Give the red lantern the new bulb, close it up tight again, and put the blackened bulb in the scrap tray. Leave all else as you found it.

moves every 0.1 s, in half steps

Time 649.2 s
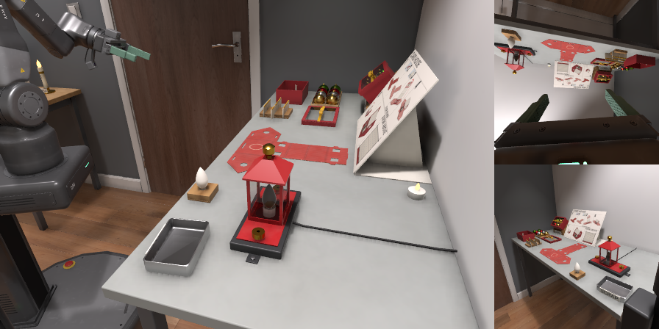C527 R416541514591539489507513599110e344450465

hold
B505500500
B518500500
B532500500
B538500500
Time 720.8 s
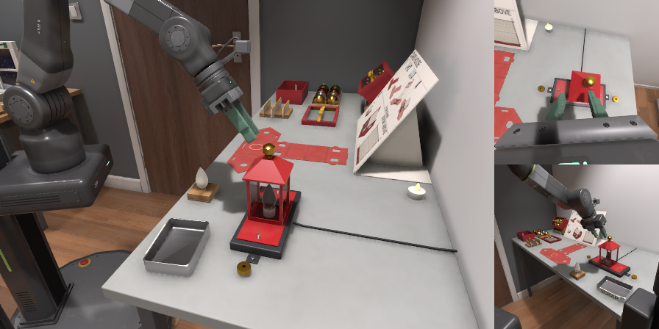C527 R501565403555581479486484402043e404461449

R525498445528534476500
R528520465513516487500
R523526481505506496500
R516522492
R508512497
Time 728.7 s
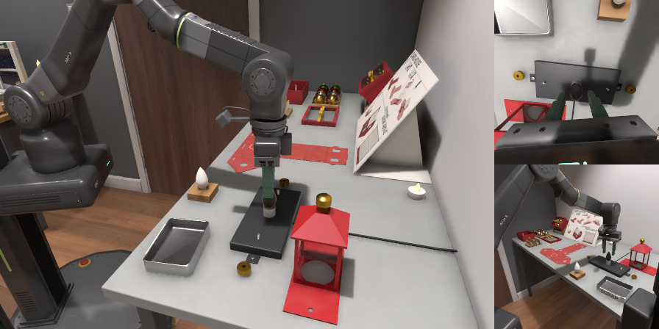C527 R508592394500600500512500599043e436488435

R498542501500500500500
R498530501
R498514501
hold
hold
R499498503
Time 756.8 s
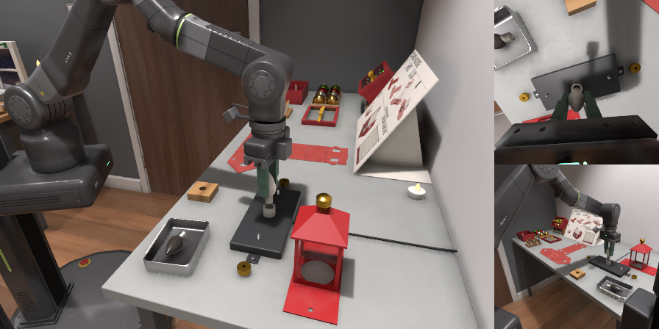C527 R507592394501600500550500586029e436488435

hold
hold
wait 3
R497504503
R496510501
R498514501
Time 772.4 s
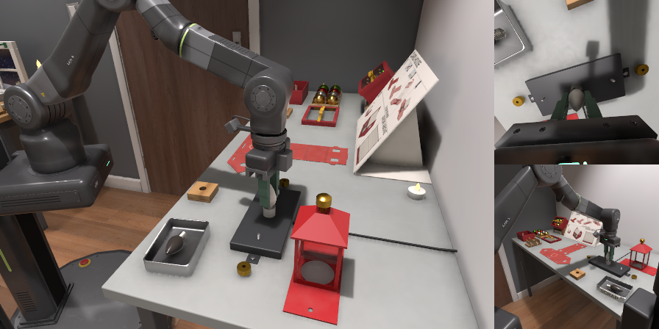C527 R508598394500600500550500587029e439491434

R499498503500524500494
R499498503499550498500
R498498501499578498500
R498498501500598500500
R499498503502608499500
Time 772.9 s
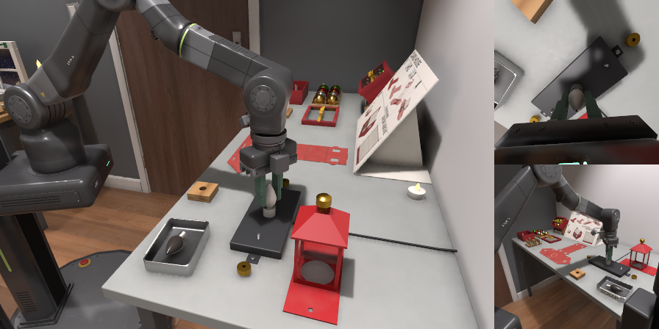C527 R508598394500600500588500548029e439491434

R499498503500612500500
R499498503500612500500
R499498503499612498500
R499498503499612498500
R498498501501610497500
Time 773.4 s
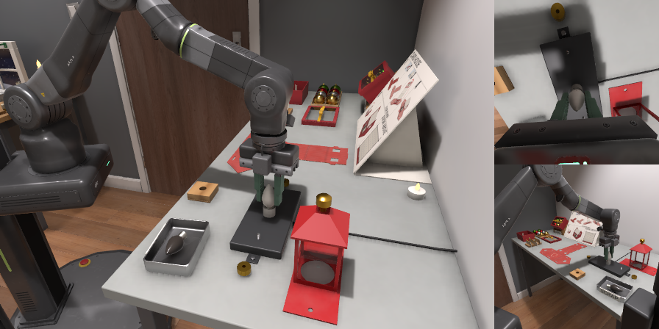C527 R508598394500600500585500447029e439491434

R498498501501610497500
R498498501499612498500
R499498503500612500500
R499498503500612500500
R499498503500610500500
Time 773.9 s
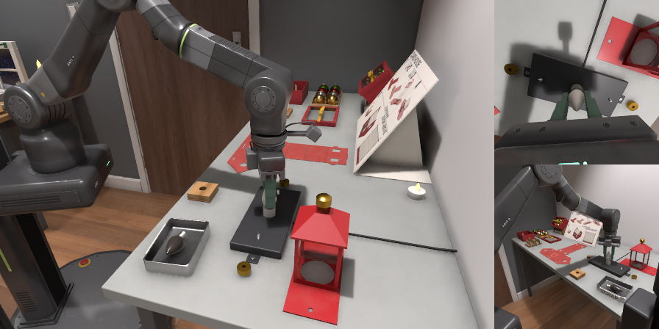C527 R508598394500600500496500400029e439492434

R499496503500610500500
R499496503499612498500
R499496503499612498500
R498496501500612500500
R498496501502612499500
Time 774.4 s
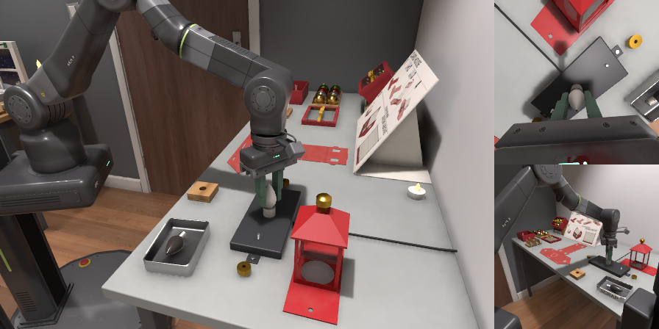C527 R508598394500600500412500453029e439492434

R499496503501612497500
R499496503499612498500
R499496503500612500500
R498498501502610499500
R498498501500592500504
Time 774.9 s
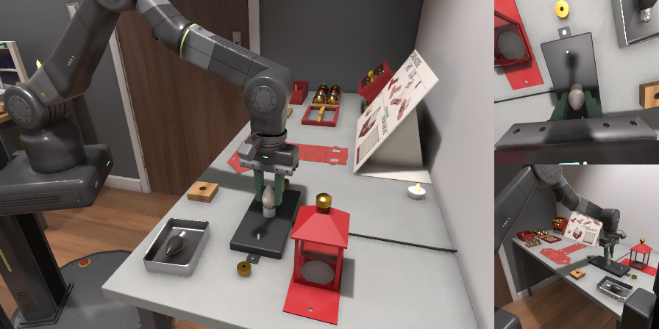C527 R508598394500600500414500552030e439491434

R498498501500566500513
R499498503499538498500
hold
hold
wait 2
R498496501
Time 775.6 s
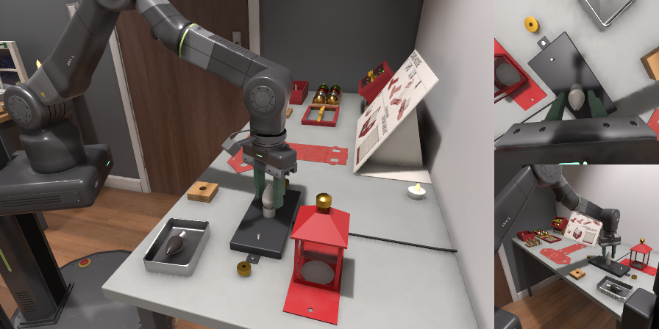C527 R508598394501600500434501575043e439491434

R498490501
R496468501
R496446501500496500500
R496428495498484494500
R494424489494468489500
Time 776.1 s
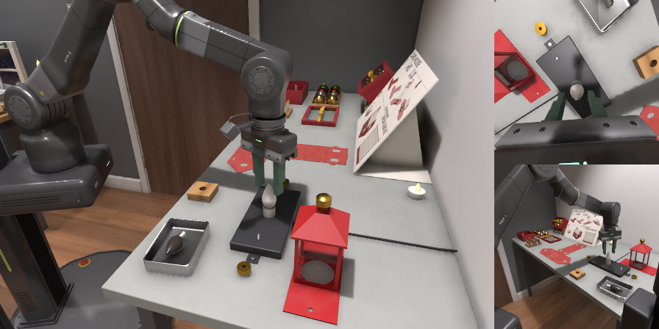C527 R508588393502600499430502572043e435486435

R492426482490444482500
R491434474484424478500
R495442466477414476500
R503452459471412476500
R513464451465412478500
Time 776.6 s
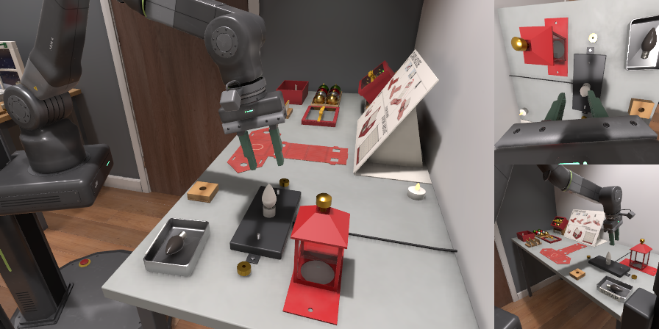C527 R507572386522597492404524518043e422475436

R521476444461414480500
R526482440456416482500
R527482438450418483500
R528482440446422485500
R526482440444426485500
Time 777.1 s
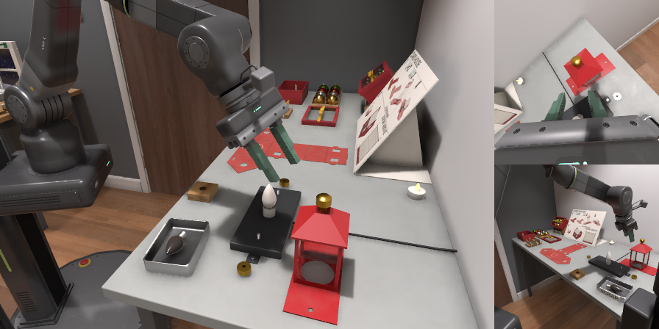C527 R514566368551584483434525429043e419474430

R522484448447436489500
R517488458454450490500
R510492475470470493500
R503494490486486496500
hold
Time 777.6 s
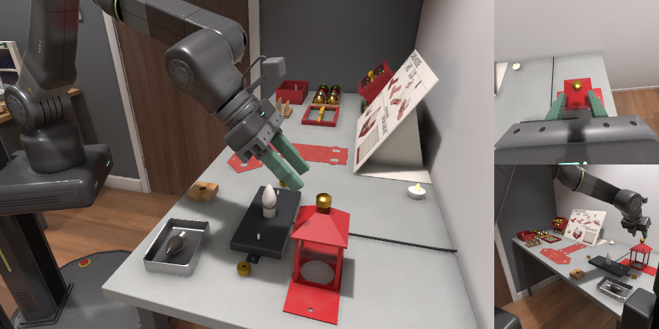C527 R519564359565573479468501405043e419476426

R498498501498500501500
hold
hold
R499498503
R503502501
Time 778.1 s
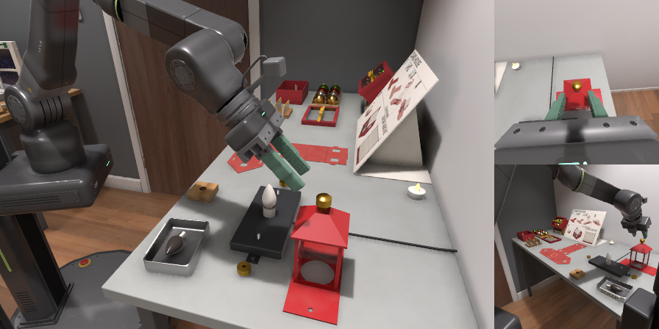C527 R519564358565573478469500405043e419476426

R511512496
R521524493
R528532490
R532532489
R525526492
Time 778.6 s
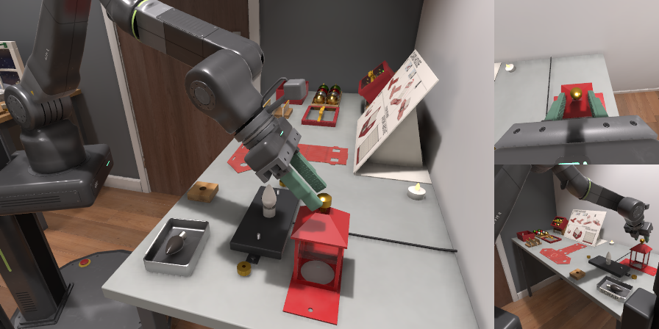C527 R526572356565573478469500405043e425483423

R516518497
R508508499
hold
R498498501
hold
hold
R499498503500500500473
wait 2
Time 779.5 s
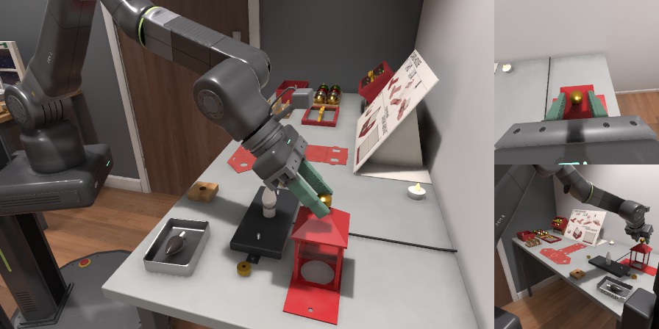C527 R528574355565573478468500405043e428486422

hold
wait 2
R496496501
R496494501
R498480501500500500490
R498456501
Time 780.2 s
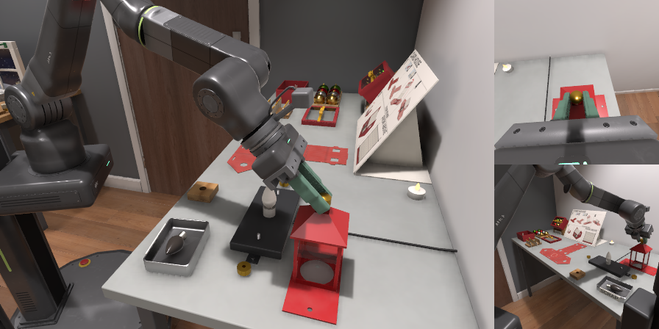C527 R528573355564573479469500405023e427485422

R496432506499500498500
R490414514
R482414534
R468428562
R459444582
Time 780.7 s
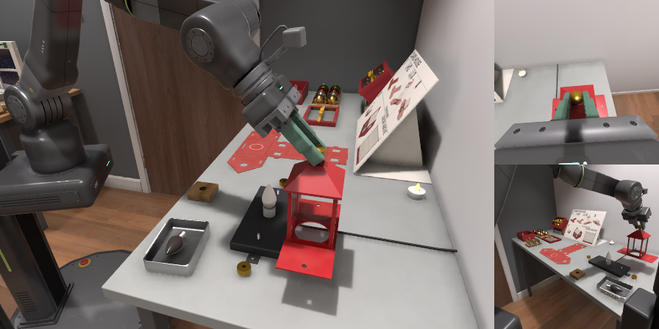C527 R525555360565573478468500405023e419475429

R450452594
R449464596
R452474595
R457486585
R465494569
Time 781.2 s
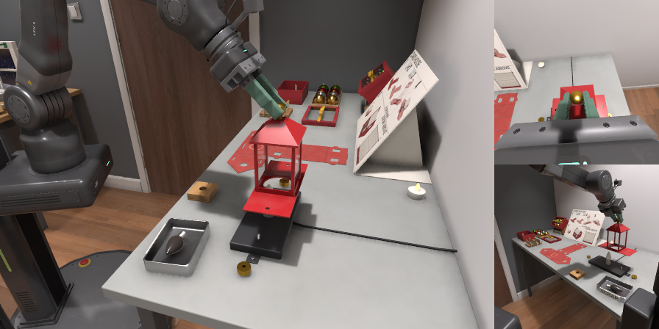C527 R513545385565573478468500405023e403461444

R474498547
R485498524
R494498508
R497498503
hold
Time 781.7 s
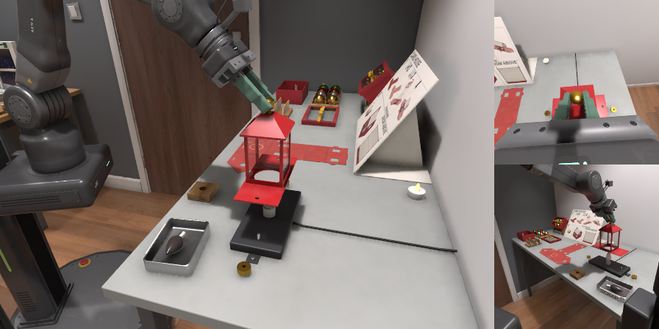C527 R509546393565573478469500405023e399459447

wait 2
R499498503
R499502503
R498518501
R498538501
R498556501
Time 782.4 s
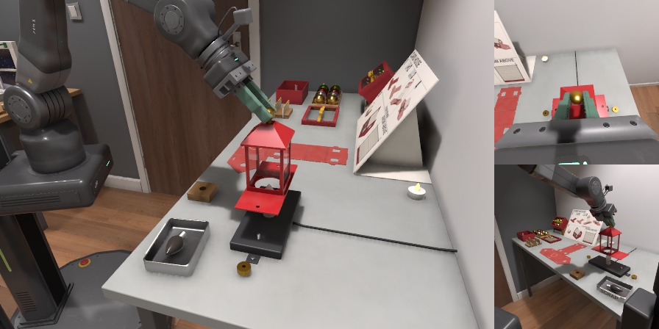C527 R509552393565573478469500405023e402460447

R499564503
R498554501
R496540501
R496520501
R497506503
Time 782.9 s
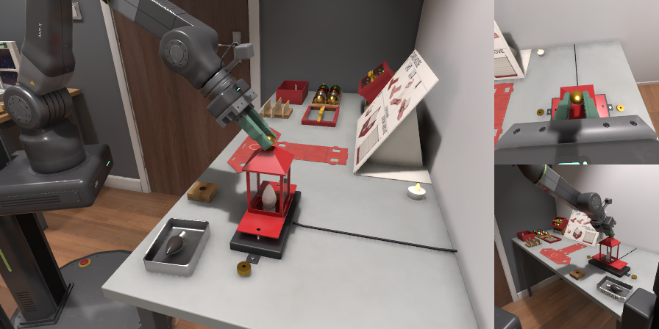C527 R509564393565573478468500405023e408464444

hold
hold
hold
R498496501
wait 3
R496500501
R496504501
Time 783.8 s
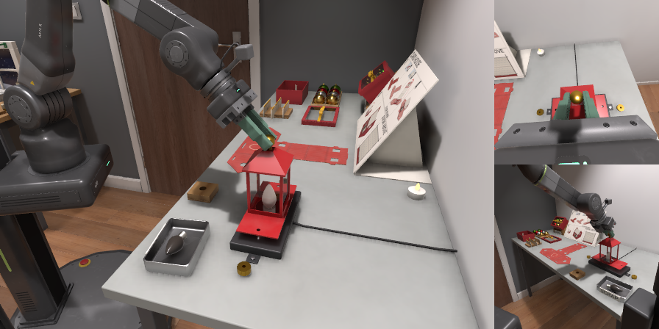C527 R509564393565573478469500405023e408464444

R496508501
R497510503
R499512503
R498512501
R496510501
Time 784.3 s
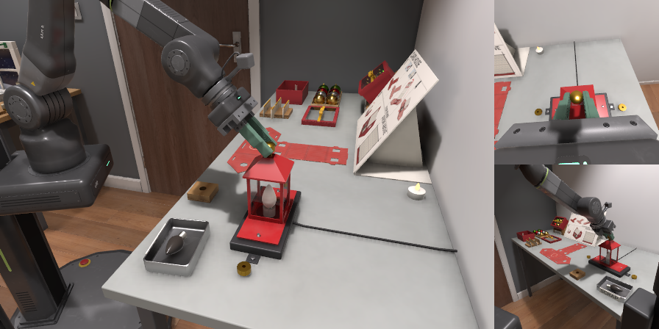C527 R509568393565573478469500405023e410465444

R496506501
R499502503
hold
hold
R498500501500500500520
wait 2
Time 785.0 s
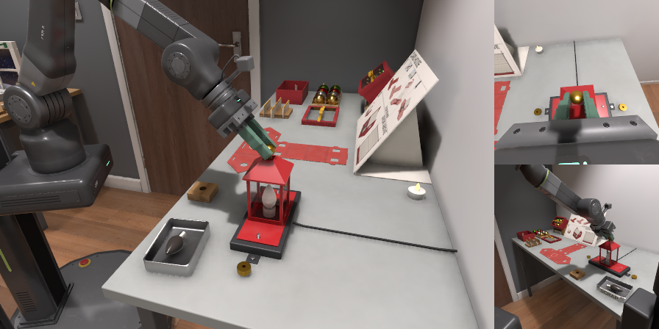C527 R509569393565573478469500405023e411466443

hold
hold
hold
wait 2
R495496504
R489490506
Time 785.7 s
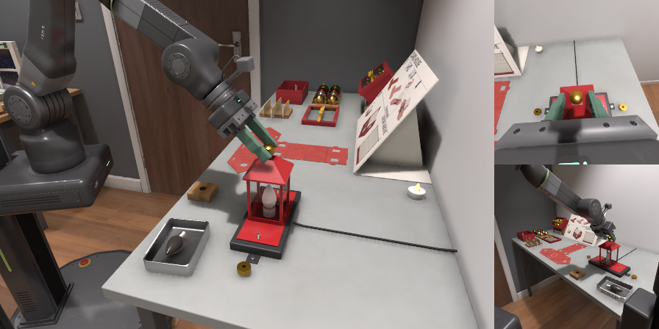C527 R509569393565573478469500405043e411466443

R479478512498498501500
R467468522494494506500
R465472546484482520500
R471482569471468533500
R480496589463454547500
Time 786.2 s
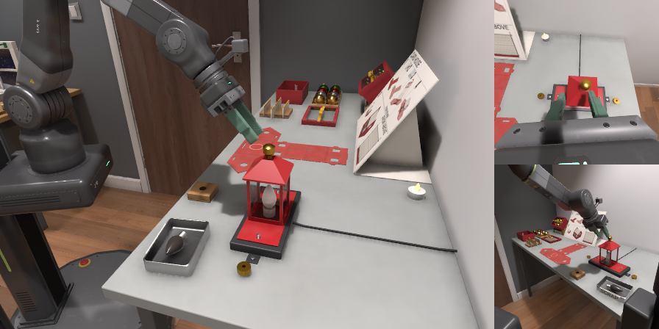C527 R502563403557579477483485403043e403461450

R488508599462444555500
R499522596465438559500
R515532586468434560500
R536546572474432560500
R551558561481432562500
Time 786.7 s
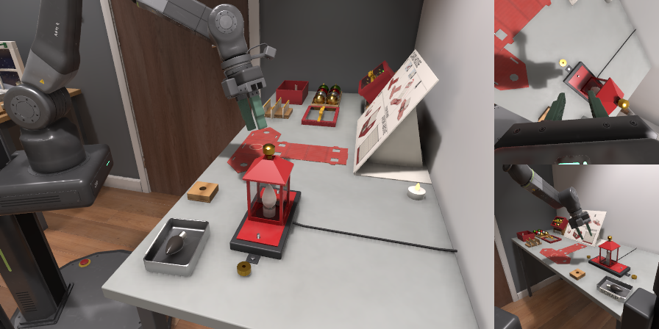C527 R504570427523593473553465423043e415466460

R556564553487432561500
R555566549492434558500
R547568530497446546500
R536570513498462532500
R523564494500480517500
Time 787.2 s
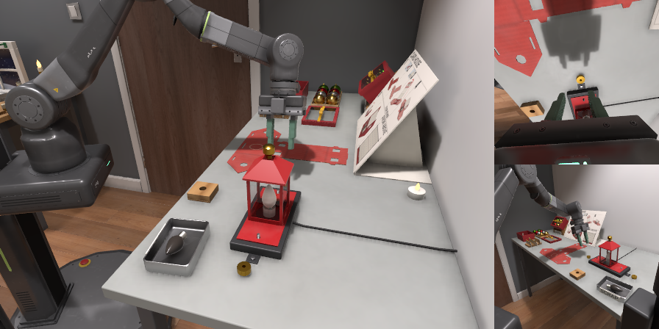C527 R518587437494595471593495463043e442490466

R514554485500494506500
R506532485
R502514493
R499502498
hold
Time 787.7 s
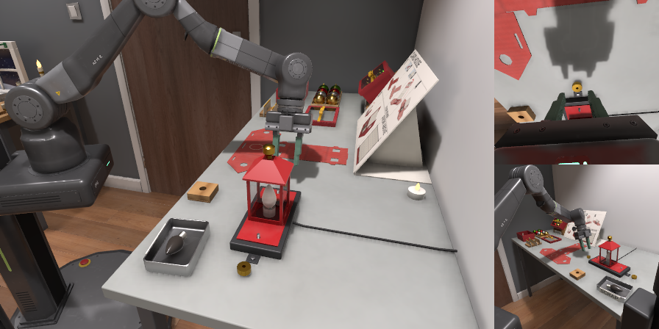C527 R521597434490595470595500468043e447497464

hold
R498500501
R499504498
R497518492500498500500
R496530489
R494538487
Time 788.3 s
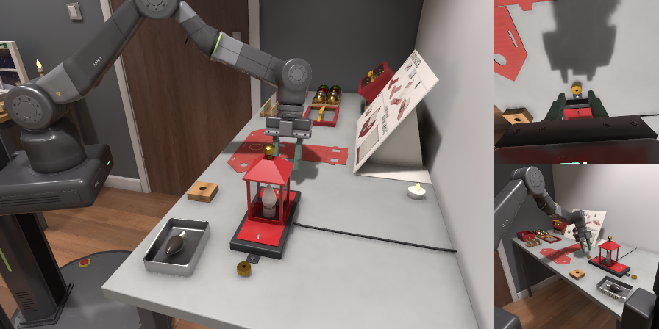C527 R521601433490595470595500469043e448498464

R494540487
R494532489
R495522493
R497510497
R497504499
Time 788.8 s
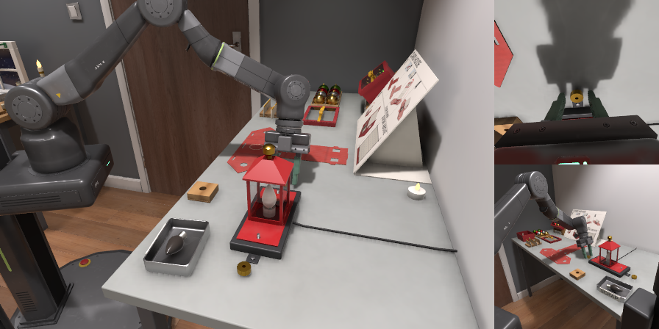C527 R520609430490595470595500469043e450502462

hold
hold
hold
R500498500500500500476
hold
hold
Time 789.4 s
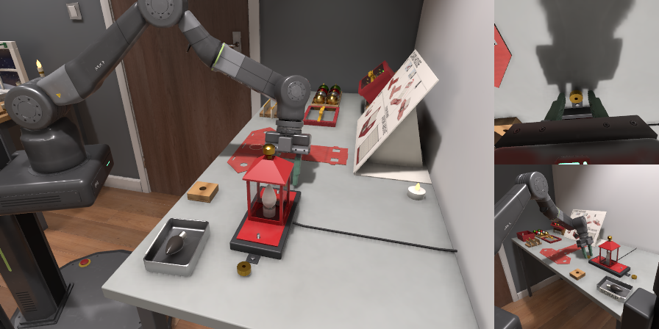C527 R520609430490595470595500469043e450502462

hold
hold
hold
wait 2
R498496501500500500494
R497492499
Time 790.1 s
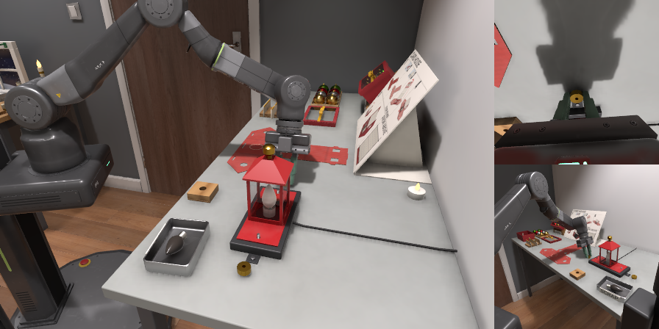C527 R520609430490595470595500469024e450502462

R497482499
R497466497
R493456486
R486458467
R480468450
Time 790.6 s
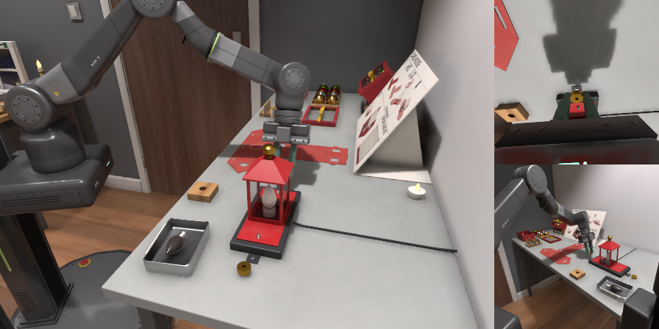C527 R518600425490595471595500469023e447497460

R480478441
R481490445
R483498457
R488502472
R494500487
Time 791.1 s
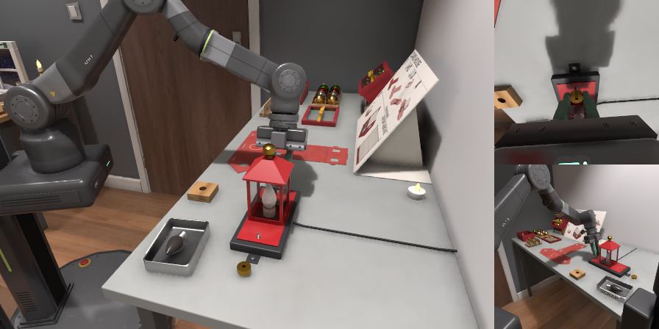C527 R514599413490595471595500469023e445494453

hold
R498498501
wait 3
R498500501
R498504501
R498508501
R499510503
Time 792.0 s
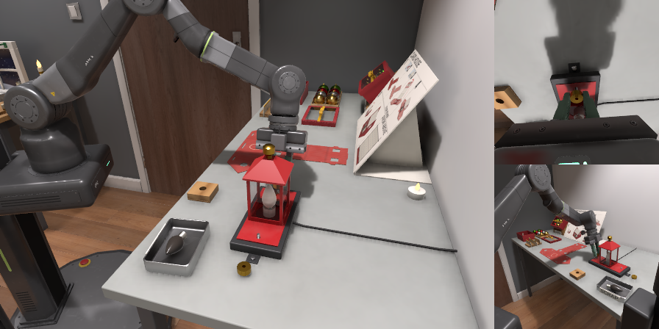C527 R514600413490595471595500469023e445495453

R499512503
R498510501
R498508501
hold
R498500501
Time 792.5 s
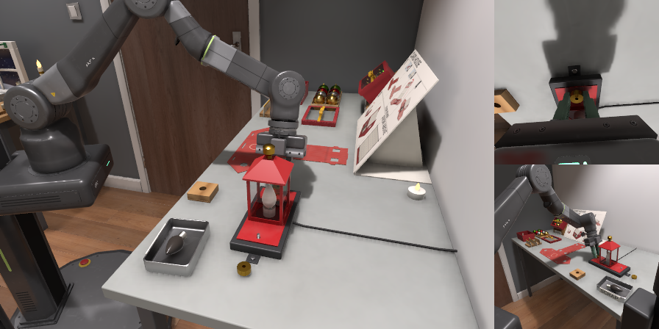C527 R514603413490595470595500469023e446496453

hold
hold
R498500501497532491500
R498498501495566479500
R497498499491590469500
R497498499488604466500
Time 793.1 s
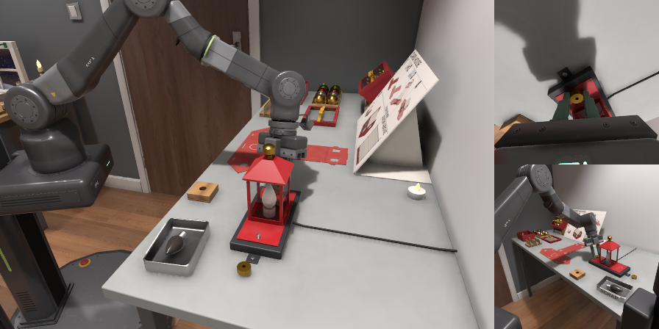C527 R514603413490595472566485426025e446496453

R497498499486610467500
R498500501486612465500
R500500500486612465500
R499500498488612464500
R499500498488612464500
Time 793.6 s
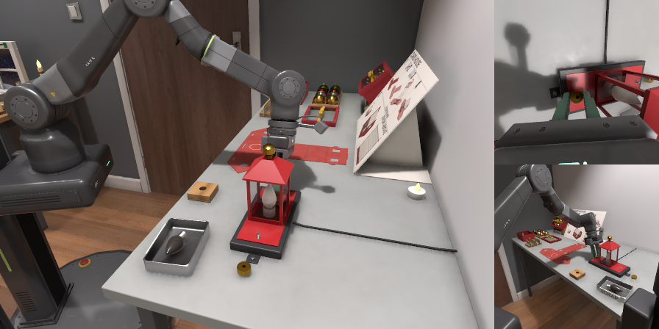C527 R514603413490595472473470409025e446496453

R499500498486612465500
R499500498486610467500
R499500498488610466500
R499500498488612464500
R497500499488612464500
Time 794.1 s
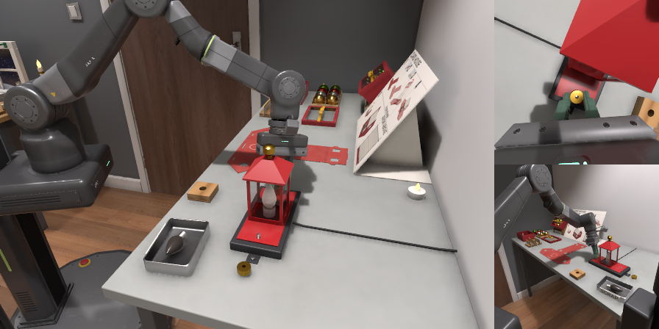C527 R514603413490595471401488495024e446496453

R497500499488612464500
R497502499489612463500
R497500499490612465500
R497498499488610466500
R497498499487596469500
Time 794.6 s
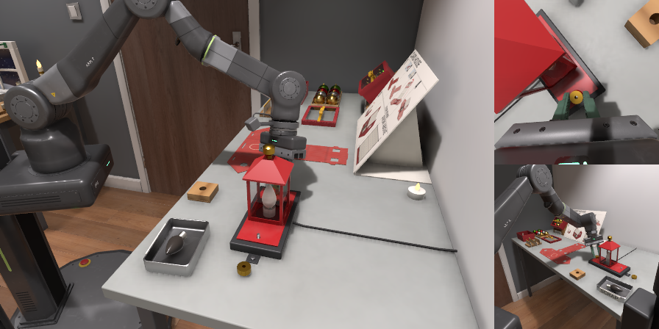C527 R514603413490595472447519582025e446496453

R497500499489576474510
R497500499493544486500
R497500499496516495500
hold
hold
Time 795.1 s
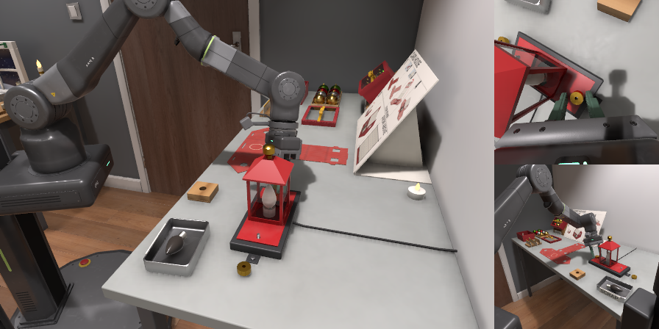C527 R514603413490595471473526593035e446496453

hold
hold
R500498500503470509500
R500496500507438519500
R498498501509412526500
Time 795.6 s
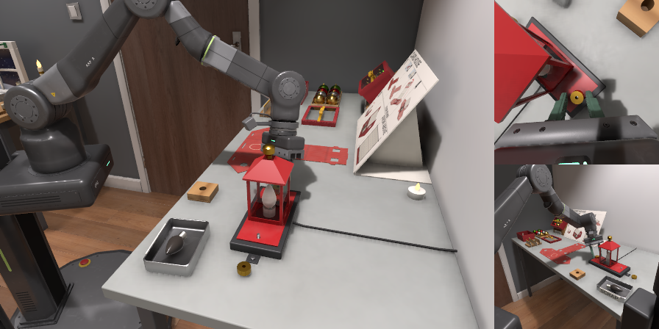C527 R514603413490595471444519580035e446496453

R499498503509396531500
R499498503509390533500
R498498501512390534500
R497498499512388536500
R498498501510388535500
